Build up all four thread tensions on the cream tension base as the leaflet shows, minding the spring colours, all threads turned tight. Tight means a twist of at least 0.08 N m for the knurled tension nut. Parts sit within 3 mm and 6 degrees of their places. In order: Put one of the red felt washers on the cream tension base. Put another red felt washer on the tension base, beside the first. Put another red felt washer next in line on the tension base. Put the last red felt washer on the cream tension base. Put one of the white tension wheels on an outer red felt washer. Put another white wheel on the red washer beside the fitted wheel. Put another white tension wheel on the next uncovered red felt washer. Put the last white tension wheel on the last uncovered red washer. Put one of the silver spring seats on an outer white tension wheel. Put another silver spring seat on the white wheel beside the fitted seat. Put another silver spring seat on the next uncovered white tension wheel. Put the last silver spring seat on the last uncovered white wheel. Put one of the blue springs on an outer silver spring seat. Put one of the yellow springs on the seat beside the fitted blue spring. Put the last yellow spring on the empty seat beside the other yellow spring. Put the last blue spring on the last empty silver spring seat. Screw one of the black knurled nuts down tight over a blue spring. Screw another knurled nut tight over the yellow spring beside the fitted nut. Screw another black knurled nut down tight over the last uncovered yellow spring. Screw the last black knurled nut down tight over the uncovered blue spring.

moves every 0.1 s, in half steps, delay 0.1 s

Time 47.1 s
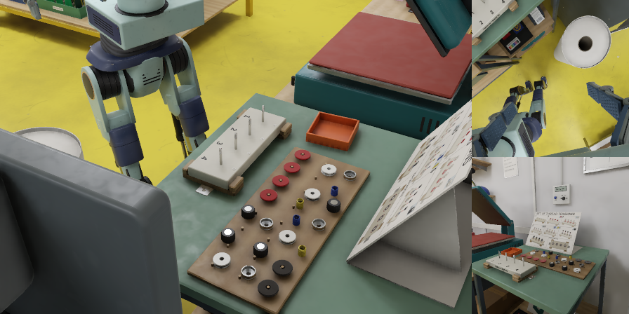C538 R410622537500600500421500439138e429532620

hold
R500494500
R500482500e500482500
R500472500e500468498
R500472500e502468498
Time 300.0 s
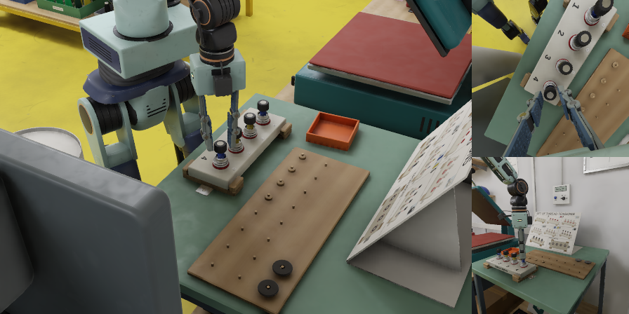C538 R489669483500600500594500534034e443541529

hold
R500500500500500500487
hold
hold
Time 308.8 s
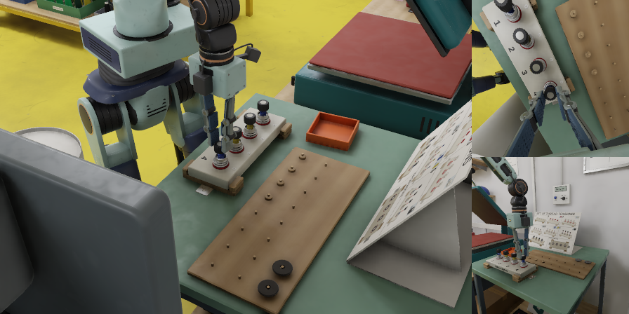C538 R489669483500600500569500427025e451539533

R498502500500620500500
R498502500500618500500
R498502500500618502500
R498502500502618502500
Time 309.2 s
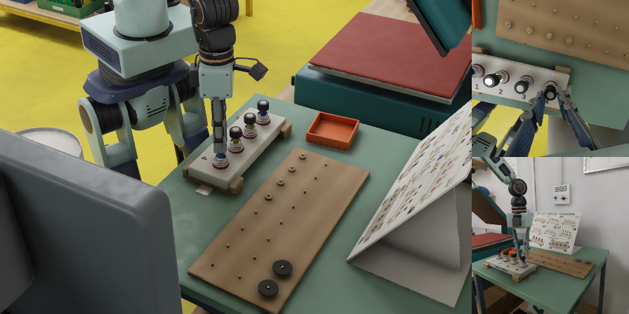C538 R489669483501600500486500401025e457538536

R498502502500618500500
R498502502500616500500
R498502502502616500500
R498502502502618500500
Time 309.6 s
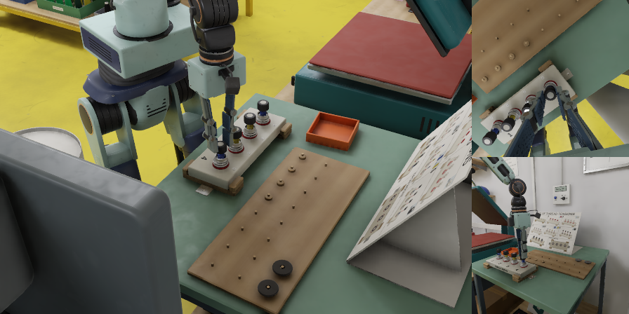C538 R489669483501600500414500450025e462538539

R498502502502618500500
R500502502500616500500
R500502502500618500500
R500502502500618500500
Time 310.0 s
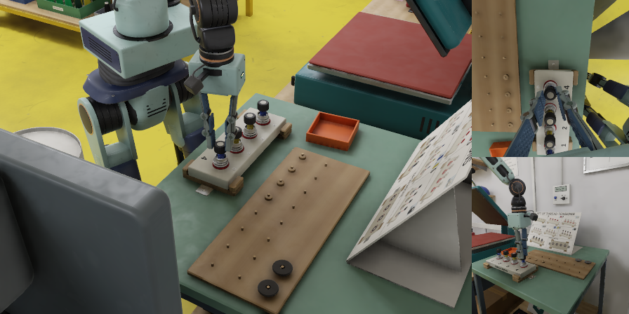C538 R489669483500600500412501547025e469538543

R500502502500618500500
R500502500500618500500
R500502500500616500500
R500502500500616500500
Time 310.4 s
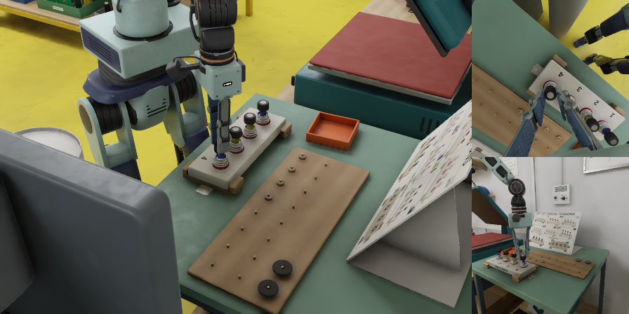C538 R489670483500600500481500598025e476540546

R500502500500618500500
R500502500500616500500
R500502500500618500500
R500502500500618500500
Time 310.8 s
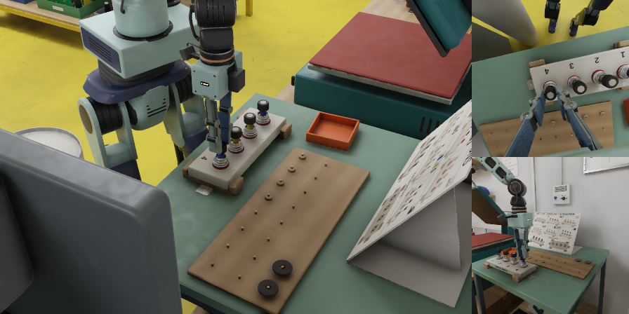C538 R490670483500600500556500583025e481542548

R500502500500600500500
R500502500500564500500
R500500500500532500500
R500502500500516500500
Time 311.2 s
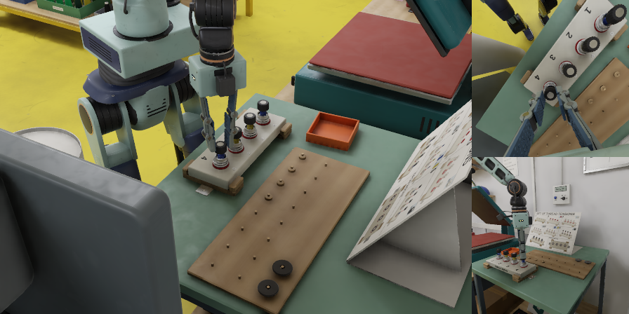C538 R490670483500600500593499536026e488545551

hold
hold
R500502500500500502510
hold
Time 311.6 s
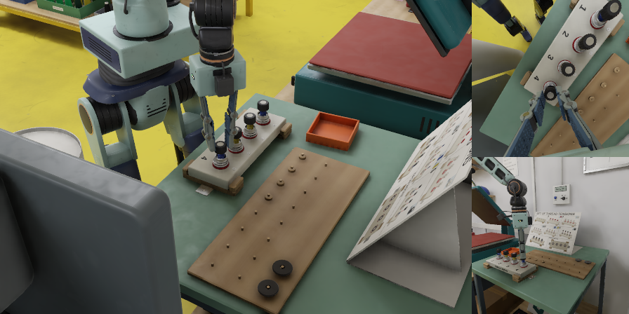C538 R490670483500600500595500532025e488545551

hold
hold
hold
hold
R500482500500486500500
